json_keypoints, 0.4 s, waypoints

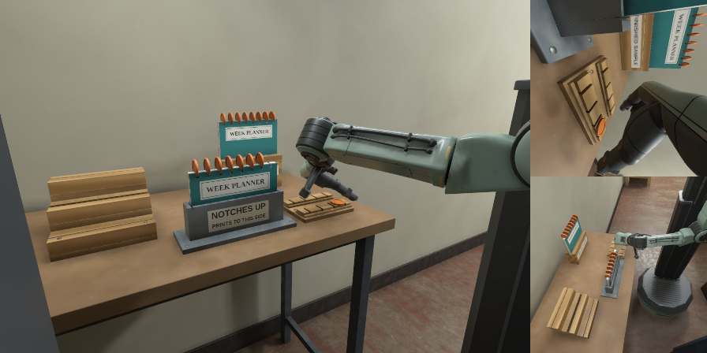R 36 -445 867, -77 0 -64, 0 -100 0, 72, tips 20 -6 148, 19 117 151, 8 52 90, -13 48 79. Base. Camera 556 127 1112, -45 -85 -27, -88 47 -1
{"arm": {"points": [127.6, -444.8, 943.8, 35.5, -398.7, 866.8, 35.6, -490.8, 866.7], "thumb": [19.9, -6.5, 148.4], "index": [19.5, 117.0, 150.8], "middle": [8.0, 52.4, 89.6], "ring": [-13.3, 48.1, 79.2]}, "base": [0.0, 0.0, 0.000]}

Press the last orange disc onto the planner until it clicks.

{"arm": {"points": [126.9, -444.6, 938.2, 34.8, -410.7, 861.2, 34.9, -478.5, 861.1], "thumb": [20.0, 12.3, 148.7], "index": [19.6, 102.2, 150.1], "middle": [8.0, 52.4, 89.0], "ring": [-13.4, 48.6, 78.7]}}
